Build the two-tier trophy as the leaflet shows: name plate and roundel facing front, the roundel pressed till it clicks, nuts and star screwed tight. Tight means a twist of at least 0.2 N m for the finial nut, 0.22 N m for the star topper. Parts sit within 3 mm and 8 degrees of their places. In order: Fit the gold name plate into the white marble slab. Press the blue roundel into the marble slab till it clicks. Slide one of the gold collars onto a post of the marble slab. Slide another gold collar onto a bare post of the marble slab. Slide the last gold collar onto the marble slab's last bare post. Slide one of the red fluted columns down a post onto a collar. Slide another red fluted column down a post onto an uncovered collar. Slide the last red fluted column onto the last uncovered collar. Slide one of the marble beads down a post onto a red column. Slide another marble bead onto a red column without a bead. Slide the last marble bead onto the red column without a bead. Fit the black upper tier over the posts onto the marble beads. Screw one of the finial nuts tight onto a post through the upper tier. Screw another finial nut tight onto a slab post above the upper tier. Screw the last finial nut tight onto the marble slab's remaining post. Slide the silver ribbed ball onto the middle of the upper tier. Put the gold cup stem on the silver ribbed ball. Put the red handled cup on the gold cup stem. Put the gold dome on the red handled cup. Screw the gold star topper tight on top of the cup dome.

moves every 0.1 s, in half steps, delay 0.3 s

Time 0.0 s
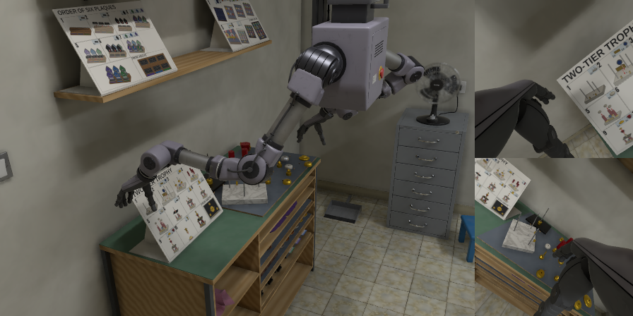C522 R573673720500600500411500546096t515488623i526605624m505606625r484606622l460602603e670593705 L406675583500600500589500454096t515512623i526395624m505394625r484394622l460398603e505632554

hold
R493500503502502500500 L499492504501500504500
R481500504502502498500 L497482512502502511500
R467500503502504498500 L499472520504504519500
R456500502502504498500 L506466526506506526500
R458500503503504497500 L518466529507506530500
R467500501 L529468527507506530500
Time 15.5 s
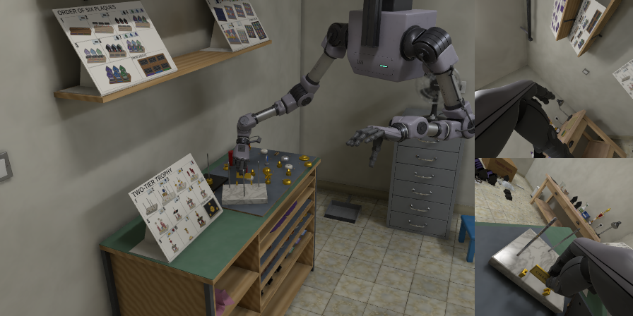C522 R493716730485598490502490400000t516540624i521551626m505551625r488543555l472540551e567631766 L593633580438565457566573517096t515512623i526395624m505394625r484394622l460398603e704636648

hold
R500504498500496500500
R501508496498492500500
R501508496
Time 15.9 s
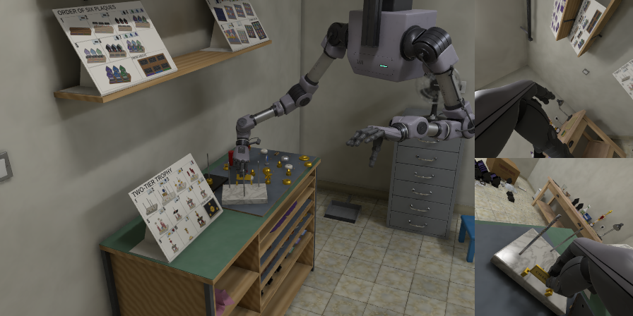C522 R493717730485598490503490401000t516540624i521551626m505551625r488543555l472540551e566631765 L593633580438565457566573517096t515512623i526395624m505394625r484394622l460398603e704636647

R500506498
R502504500
hold
hold
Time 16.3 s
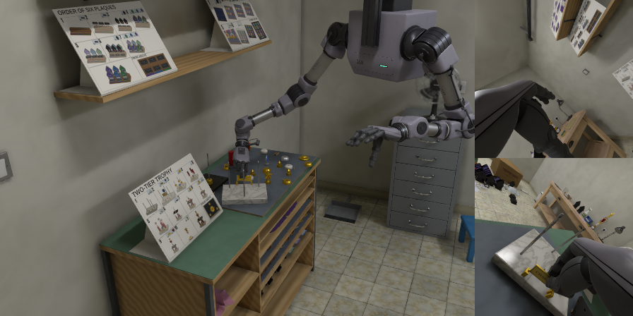C522 R494719729486598489506489401000t516540624i521551626m505551625r488543555l472540551e563630762 L592633580438565457566574517096t515512623i526395624m505394625r484394622l460398603e705636647

hold
R500502502
R499502504
hold
hold
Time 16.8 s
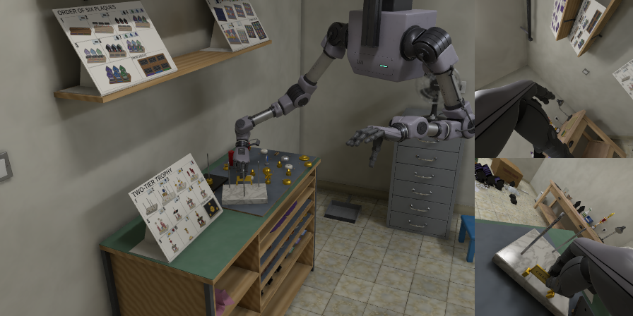C522 R494719729486598489506489401000t516540624i521551626m505551625r488543555l472540551e563630762 L592633580438565457566574517096t515512623i526395624m505394625r484394622l460398603e705636647

R500500500
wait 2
R502500498
R502502498500500498500
R500504498501500496500
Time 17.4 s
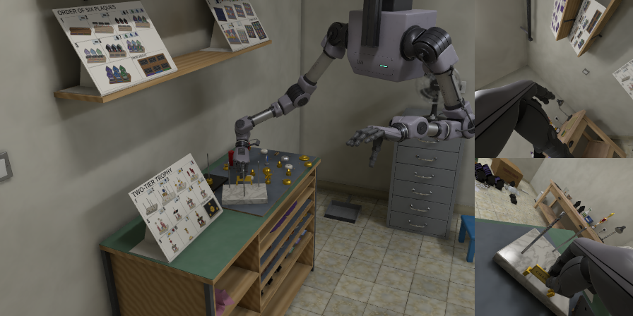C522 R493719730486598489506489401000t516540624i521551626m505551625r488543555l472540551e563630762 L593633580438565457566573517096t515512623i526395624m505394625r484394622l460398603e705636647

R498504500499500494500
R498502500499500494500
hold
hold
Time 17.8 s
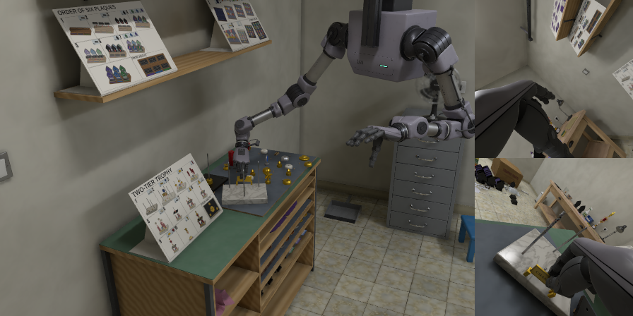C522 R494720730488599489506490401000t516540624i521551626m505551625r488543555l472540551e563630761 L592633580438565457566574517096t515512623i526395624m505394625r484394622l460398603e705636647

hold
R498508502501500496500
R496514501499500494500
R496518499499500494500
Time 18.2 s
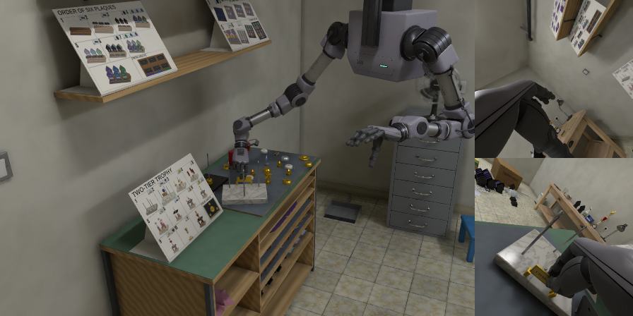C522 R494720730490599489506489401000t516540624i521551626m505551625r488543555l472540551e560629760 L592633580438565457566574517096t515512623i526395624m505394625r484394622l460398603e705636647

R500518498
R502512498
Rt505535481i498479490m500487492
hold
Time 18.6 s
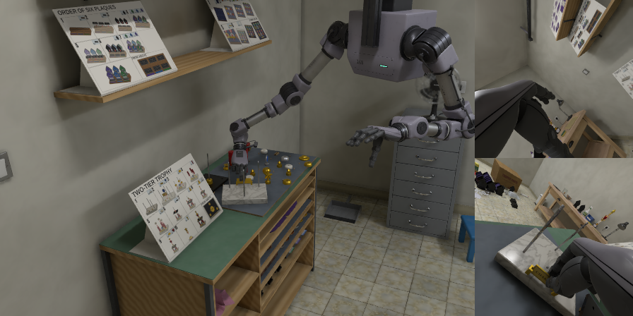C522 R493723730493599488505489401000t516540624i521551626m505551625r488543555l472540551e554626754 L592633580438565457566574517096t515512623i526395624m505394625r484394622l460398603e704636648

hold
Rt503518493i499489496m500493497
Rt501500500i500499500m500499500
Rt500499500i500501500m500501500
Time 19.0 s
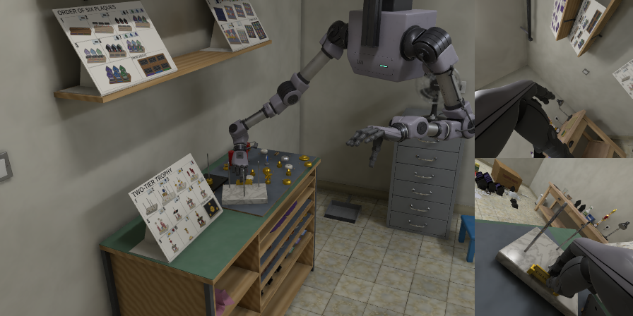C522 R493724730493599489506489401000t515540624i521551626m505551625r488543555l472540551e551624751 L592633580438565457566574517096t515512623i526395624m505394625r484394622l460398603e704636648

hold
Rt500500499i500502500
Ri500505501m500501499
Rt500497499i501508500m500505500r500500501
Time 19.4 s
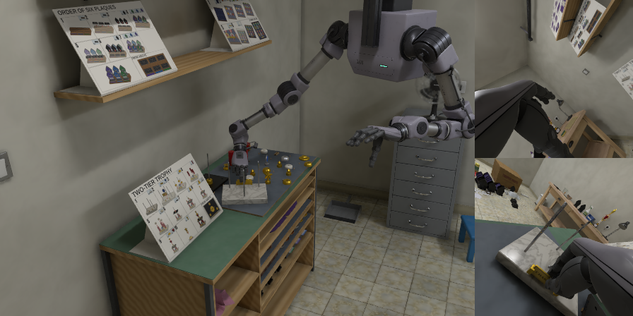C522 R493724730493599489506489401000t515537625i521552626m505552626r488543555l472540551e551624751 L592633580438565457566574517096t515512623i526395624m505394625r484394622l460398603e705636647

Rt500493500i501515499m500509500r500498505l500499504
Rt500492500i501512498m500509500r500499505
Rt500496500i501506499r500499505l500499504
Rt500500501i500499500r500499505l500499504
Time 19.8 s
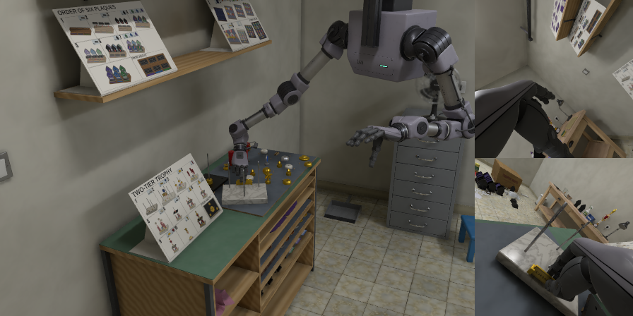C522 R493724730493599489506489401005t515535624i521555627m505555625r488543556l472540551e551624751 L593633580438565457566573517096t515512623i526395624m505394625r484394622l460398603e705636647

Rt500502500r500499505l500499504
R498492502t500502500r500499504
R498474502l500499502
R504464509500506500500t500497500i500504500m500504500
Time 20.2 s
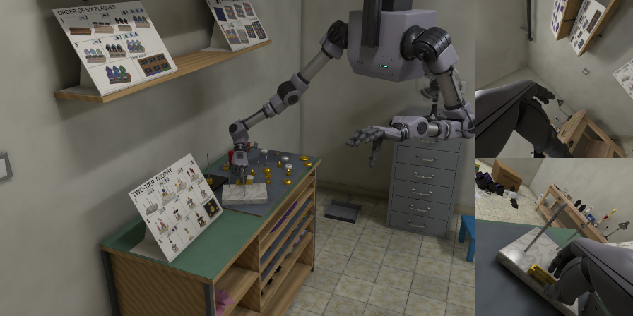C522 R493724730493599489506489401018t515530624i522563625m505562625r489541563l473538557e551624751 L593633580438565457566574517096t515512623i526395624m505394625r484394622l460398603e705636647

R512466519500514500500t500496500
R518476531498524498500
R521486542498534498500
R523494551498538498500
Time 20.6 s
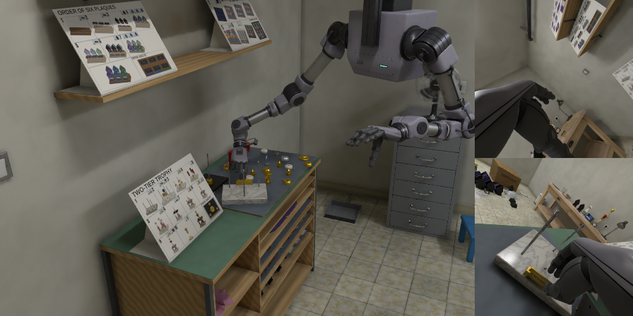C522 R494718732493599490501490401022t515529624i522565625m505565625r489540566l473537559e562629763 L593633580438565457566573517096t515512623i526395624m505394625r484394622l460398603e705636647

R527498551498538498500
R524498549498538498500
R523498551501540496500
R523500551501540496500
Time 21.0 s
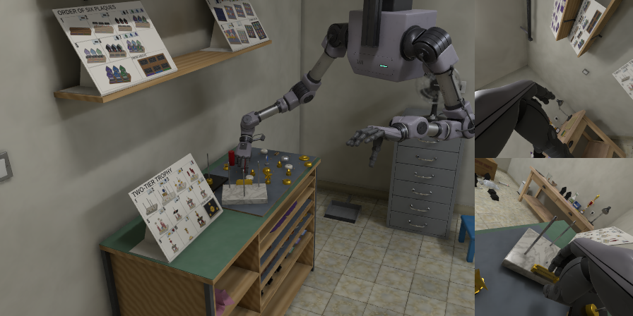C522 R498716740493599491480490403024t515527624i522566625m505566625r489540566l473537559e571630774 L593633580438565457566573517096t515512623i526395624m505394625r484394622l460398603e705636647

R523498551498538498500
R525498553500538498500
R523498552500538498500
R524498549500538498500
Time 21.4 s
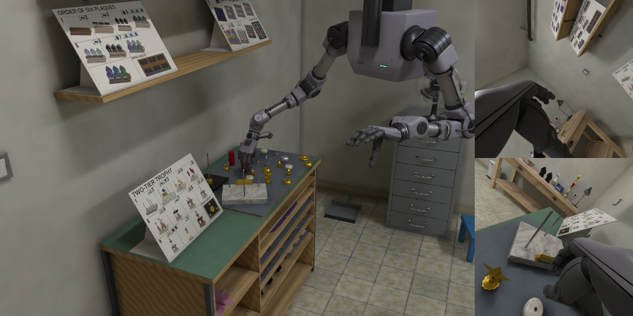C522 R503715751493600493450491414024t515527624i522566625m505566625r489540566l473537559e583625789 L593633580438565457566573517096t515512623i526395624m505394625r484394622l460398603e705636647

R524498549500538498500
R523498544500536498500
R517498535500528498500
R512500527500522498500
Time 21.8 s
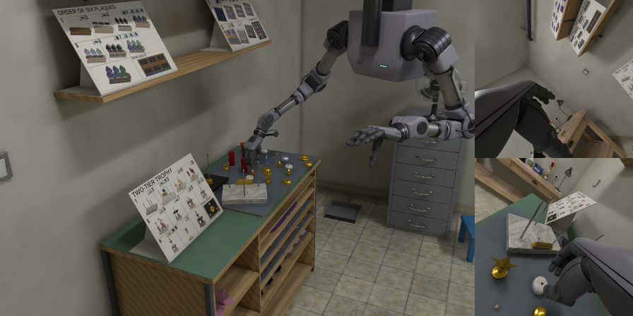C522 R507715761493600495431492428024t515527624i522566625m505566625r489540566l473537559e589622795 L592633580438565457566574517096t515512623i526395624m505394625r484394622l460398603e705636647

R511500525500520500500
R513500525500520500500
R513500525500520498500
R511500525500520498500
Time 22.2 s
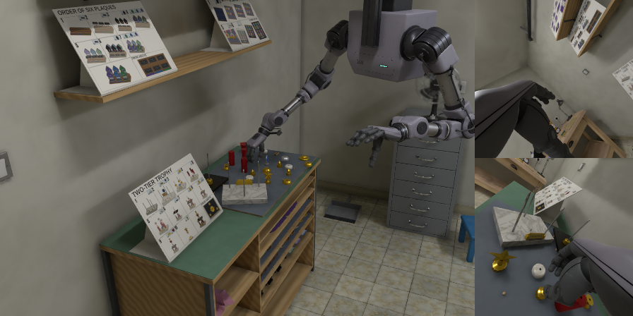C522 R510714768494600497418493443024t515527624i522566625m505566625r489540566l473537559e596620799 L592633580438565457566574517096t515512623i526395624m505394625r484394622l460398603e705636647

R511500525500518498500
R511500525500518500500
R511498525500520500500
R513500524500520498500
